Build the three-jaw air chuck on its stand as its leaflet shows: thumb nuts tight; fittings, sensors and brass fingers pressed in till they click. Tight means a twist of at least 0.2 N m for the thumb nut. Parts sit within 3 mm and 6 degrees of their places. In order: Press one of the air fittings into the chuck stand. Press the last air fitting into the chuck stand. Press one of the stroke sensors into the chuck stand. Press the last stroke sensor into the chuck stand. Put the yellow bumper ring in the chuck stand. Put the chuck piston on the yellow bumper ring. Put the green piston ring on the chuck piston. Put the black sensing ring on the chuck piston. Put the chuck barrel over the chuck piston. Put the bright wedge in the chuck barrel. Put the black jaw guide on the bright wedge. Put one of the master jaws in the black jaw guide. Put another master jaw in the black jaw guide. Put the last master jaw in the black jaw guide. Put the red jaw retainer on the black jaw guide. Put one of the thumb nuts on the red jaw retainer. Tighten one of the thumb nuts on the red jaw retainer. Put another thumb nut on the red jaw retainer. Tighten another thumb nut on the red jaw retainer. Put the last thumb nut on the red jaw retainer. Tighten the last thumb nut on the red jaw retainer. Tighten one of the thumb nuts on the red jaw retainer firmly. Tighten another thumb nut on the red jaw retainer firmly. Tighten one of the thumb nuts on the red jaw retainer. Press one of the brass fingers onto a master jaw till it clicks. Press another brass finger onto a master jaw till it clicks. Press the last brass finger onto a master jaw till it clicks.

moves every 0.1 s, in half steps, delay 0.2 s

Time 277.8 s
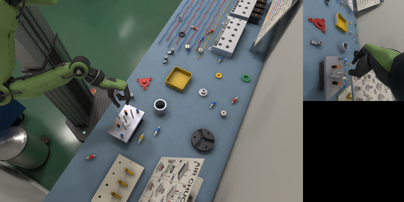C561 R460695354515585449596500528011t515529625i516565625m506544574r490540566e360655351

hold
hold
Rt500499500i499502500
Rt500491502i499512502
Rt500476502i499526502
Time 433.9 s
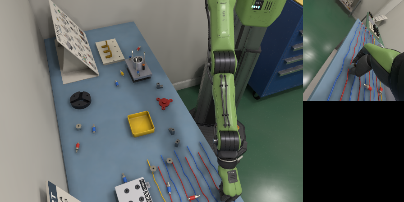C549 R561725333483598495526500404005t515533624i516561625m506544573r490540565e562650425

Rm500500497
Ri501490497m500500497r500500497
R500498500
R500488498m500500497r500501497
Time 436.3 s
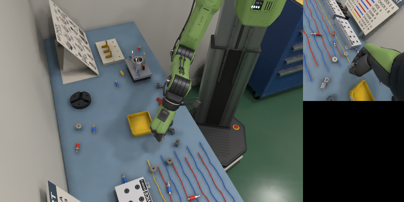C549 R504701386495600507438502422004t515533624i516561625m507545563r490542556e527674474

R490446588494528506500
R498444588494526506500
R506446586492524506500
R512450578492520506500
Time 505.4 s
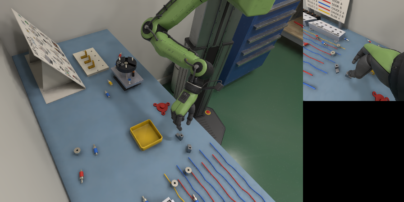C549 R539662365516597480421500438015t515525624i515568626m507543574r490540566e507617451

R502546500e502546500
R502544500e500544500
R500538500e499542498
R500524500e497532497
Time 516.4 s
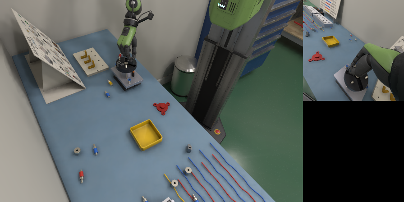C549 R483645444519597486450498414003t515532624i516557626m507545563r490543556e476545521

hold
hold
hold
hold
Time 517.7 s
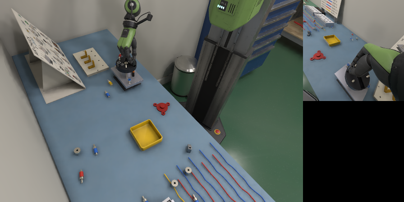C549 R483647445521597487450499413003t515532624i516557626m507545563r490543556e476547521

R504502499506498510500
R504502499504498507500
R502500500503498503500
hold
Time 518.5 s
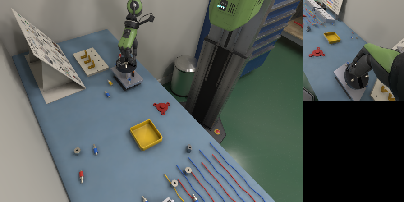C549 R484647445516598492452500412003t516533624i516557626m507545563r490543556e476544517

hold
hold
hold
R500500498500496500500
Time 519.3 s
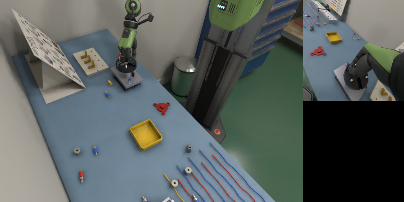C549 R483647445515599492457500410003t516533624i516557626m507545563r490543556e476544517

hold
hold
hold
R502502500
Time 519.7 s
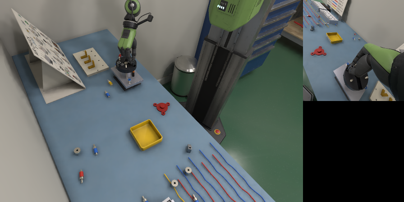C549 R483647445515599492458500409003t516533624i516557626m507545563r490543556e476544517

R502506500
R500508498
R500508498
R500506498
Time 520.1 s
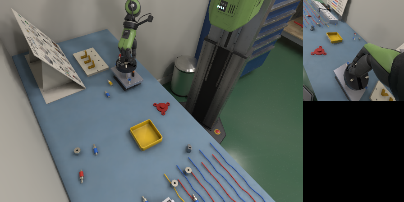C549 R483648445516598492458500409003t516533624i516557626m507545563r490543556e476545517

R500508500
R500508500
R500508500
R500508500
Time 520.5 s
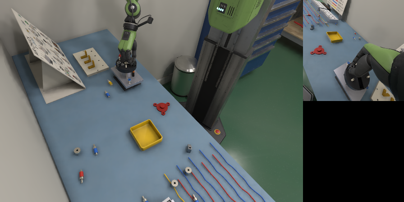C549 R483650445515599492458500409003t516533624i516557626m507545563r490543556e476547517

R500506500t500508498
R500504498
hold
hold
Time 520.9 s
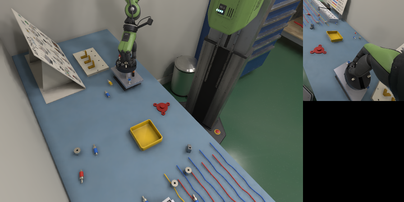C549 R483651445516598492458500409003t516532624i516557626m507545563r490543556e476548517

hold
R500502500t500508498i501492497
Rt500504499i500497499
Rt500499500i500501500
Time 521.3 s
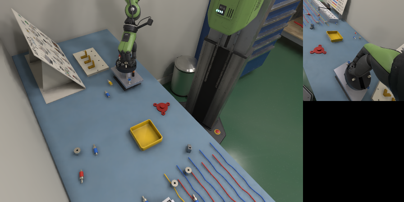C549 R483652445516599492458500409004t516532624i516556626m507545563r490543556e476548517

Rt500498500i500502500
Rt500497500i500503500
Rt500496500i500504500
Rt500495500i499508500m500500502r500499503
Rt500498500m500499507r500499505
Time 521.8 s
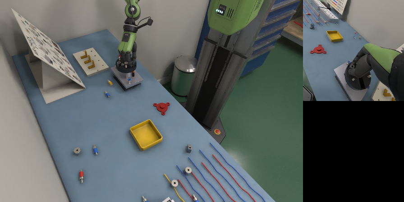C549 R483652445516599493458500409009t516529624i516560626m507545563r490543556e476548517

Rt499501500i499504500m500500505r500499506
Rm500500503r500499506
Rm499498504r500499505
Rm499498504r500499504
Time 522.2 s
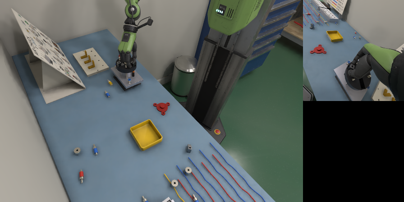C549 R483652445516599493458500409013t515527624i515566626m507544568r490541562e476548517

hold
Rm500500502
Rm500501502
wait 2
R502496500m500501501
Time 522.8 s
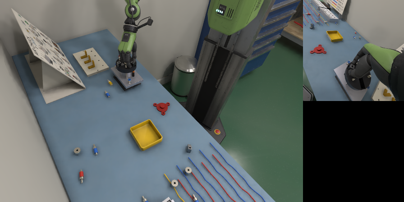C549 R483652445516599493458500409011t515528624i515566626m506543573r490540566e476548517

R502486500e499484496
R500470500e499468496
R500458500e500458498
R500454500e500456500
R500460500e500460500
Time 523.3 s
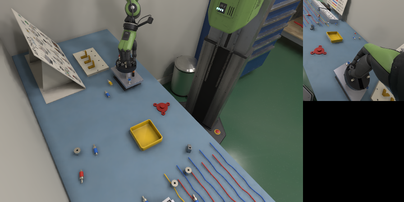C549 R483649445516599493458500409012t515528624i515566626m506543574r490540566e476545517

R500474500e500474500
hold
R500500500
hold
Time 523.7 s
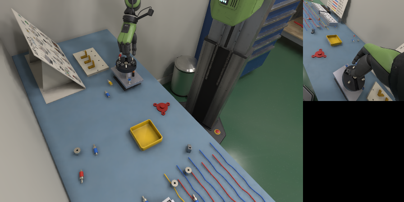C549 R483640445515599493458500409012t515528624i515566626m506543574r490540566e476537517

hold
hold
B500500501
B500500507
B500500517
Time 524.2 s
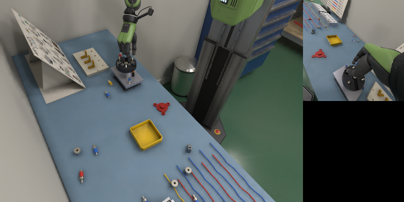C549 R483641445515598492458500409012t515528624i515566626m506543574r490540566e476537517

B500500528
B500500537
B500500545
R502498499 B500500553
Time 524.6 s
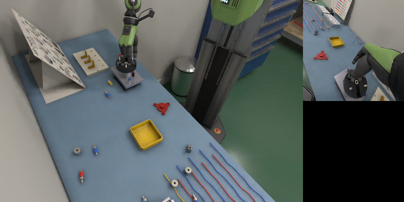C549 R486640438516598493463500407012t515528624i515566626m506543574r490540566e475537512

B500500560
B500500566
B500500572
B500500576
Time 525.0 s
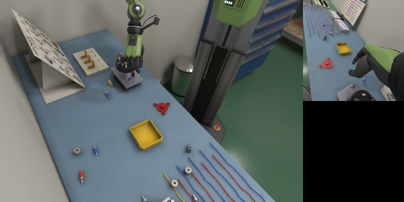C549 R496640418517598496481500402012t515528624i515566626m506543574r490540566e472537486

B500500580
B500500582
B500500584
R502500500502500500500 B500500583
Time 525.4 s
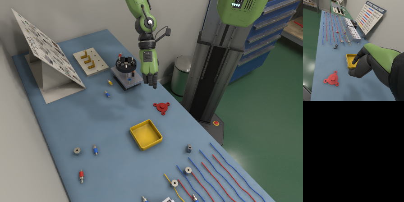C549 R515640396517598500504500400012t515528624i515566626m506543574r490540566e475537456

B500500581
R500498500 B500500580
R500498500 B500500576
B500500572
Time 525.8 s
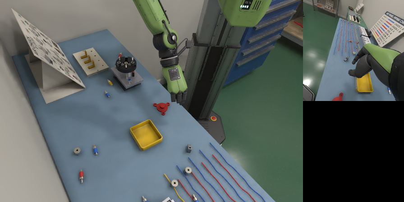C549 R539640378516599505528501404012t515528624i515566626m506543574r490540566e486536427

B500500566
B500500560
B500500552
B500500544
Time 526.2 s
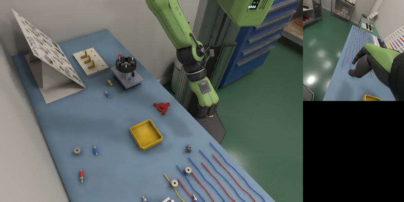C549 R561640368515599509547501412012t515528624i515566626m506543574r490540566e500536406

B500500535
B500500526
B500500517
R498502500 B500500508
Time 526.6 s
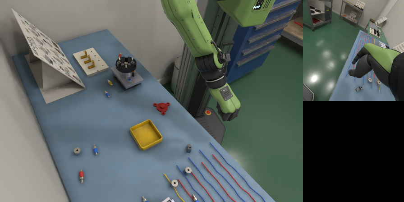C549 R573640365514599510556501417012t515528624i515566626m506543574r490540566e508536397

hold
hold
hold
hold
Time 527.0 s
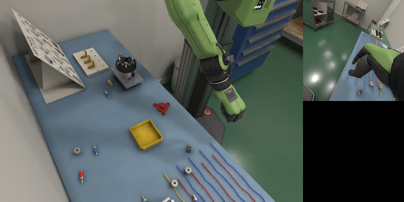C549 R576640364514599510557501418012t515528624i515566626m506543574r490540566e510536394

R495504497497494503500t500497500i500502500
R486510490495486505500
R479514486492480506500
R473516485490476508500
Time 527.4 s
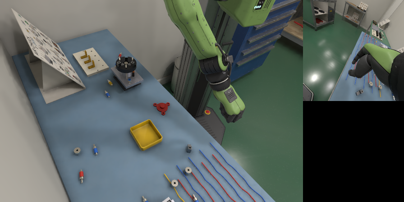C549 R575641364512599509560500420013t515527624i515567626m506543574r490540566e510537394

R469518484487472509500
R467520483487470511500
R465520483487470511500
R465518483487470509500
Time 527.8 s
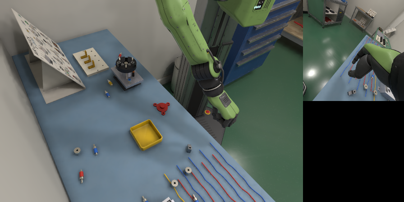C549 R567645360504600502576498435016t515525624i515568626m506544574r490540566e506541396

R463518482485470509500
R463518484485470509500
R462516486485472509500
R464516487485472509500
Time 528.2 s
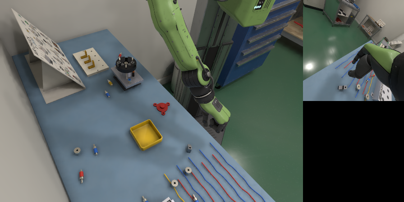C549 R559649356498600492588498453016t515525624i515568626m506544574r490540566e503545398

R466516487486474507500
R469514490488478505500
R473510493490482506500
R477508494490484506500
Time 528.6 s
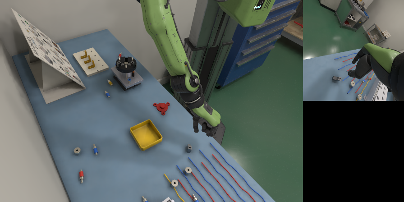C549 R553652353496598482595498469016t515525624i515568626m506544574r490540566e500548400

R481508495493486504500
R486506497495490503500
R493502496496494501500
R498500500
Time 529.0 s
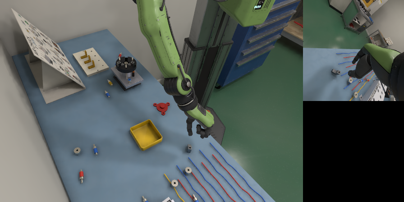C549 R547654351495597475598500481016t515525624i515568626m506544574r490540566e499550402

R500500500500500500500
hold
hold
hold
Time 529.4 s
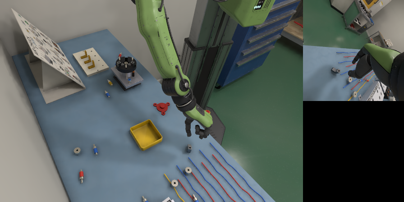C549 R547654351496597474598500482016t515525624i515568626m506544574r490540566e498551402

hold
R499498498500498500500
R497496497500496500500
R497498497
hold
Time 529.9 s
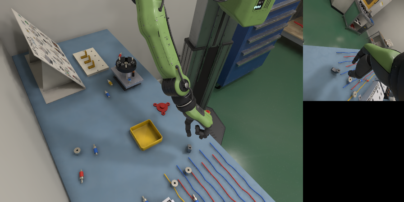C549 R547654351496597474599500483016t515525624i515568626m506544574r490540566e499551402

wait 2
R500502500
R500514500e500514500
R500530500e500530500
R502546500e500542500
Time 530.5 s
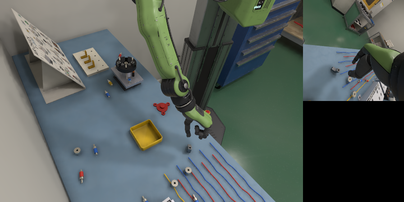C549 R546654351496597474599500484016t515525624i515568626m506544574r490540566e499552402

R502556499e500546500
R502554499e500546500
R503552497e500546500
R503550497500498498500e500544500
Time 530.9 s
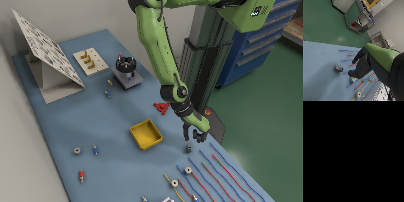C549 R546663351495597474599501484016t515525624i515568626m506544574r490540566e499559402

R503550497e500544500
R503548495e500544500
R503538497e500542500
R503520497e500524500
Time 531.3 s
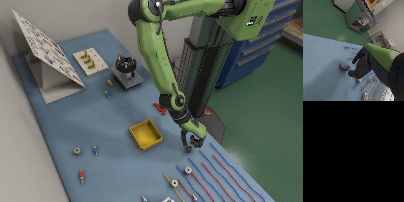C549 R546673351495596474599501484016t515525624i515568626m506544574r490540566e499569402

hold
R500498500
hold
hold
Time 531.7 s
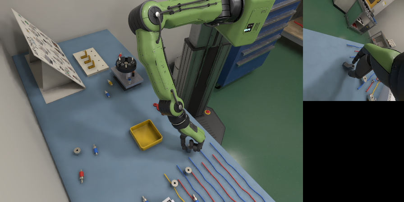C549 R547678350496597474599500484016t515525624i515568626m506544574r490540566e499574402

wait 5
Rt500501500i500498500
Rt500506500i500494500
Ri500494500
Ri500493500
